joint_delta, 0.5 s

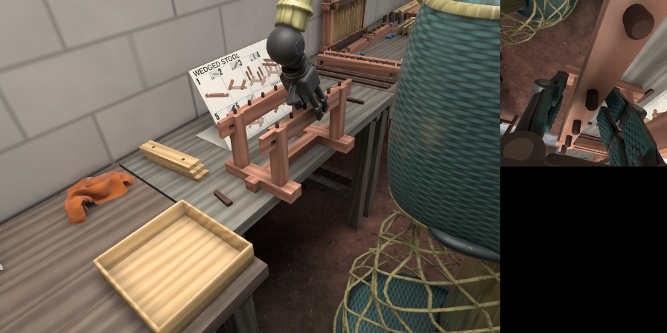R joints 153 4 37 137 -42 -57 0, 407 -102 1006, -16 -45 -88, 94 -34 0, 50. Torso joints 620. Base. Camera 199 738 1438, 37 -72 -59, -92 -38 -10

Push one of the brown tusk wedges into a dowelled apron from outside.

R514510506498510484490500 B500500500
